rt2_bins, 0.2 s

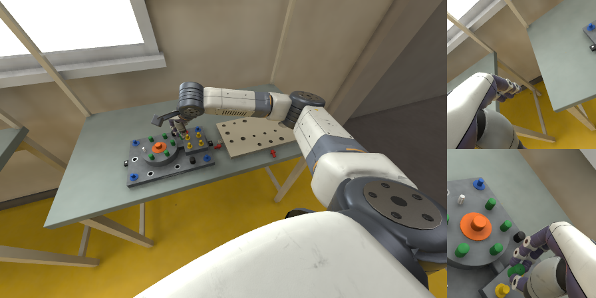R 574 -92 117, 0 0 -100, 97 25 0, 7, tips 14 35 124, 25 57 126, 5 58 124, -10 43 56, -22 42 51. L 373 399 325, 0 0 -100, -100 0 0, 96, tips 15 12 123, 21 -106 124, 4 -106 125, -13 -107 122, -28 -104 102. Base. Head -28 50. Camera 118 -36 542, 56 -30 -77, -47 -88 0

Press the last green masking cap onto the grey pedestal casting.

0 139 165 130 128 128 128 255 128 128 128 128 128 128 128 128 128 128 128 128 128 128 128 128 128 128 128 128 128 0 128 128 128 128 128 128 128 128 128 128 128 128 128 128 128 128 128 128 128 128
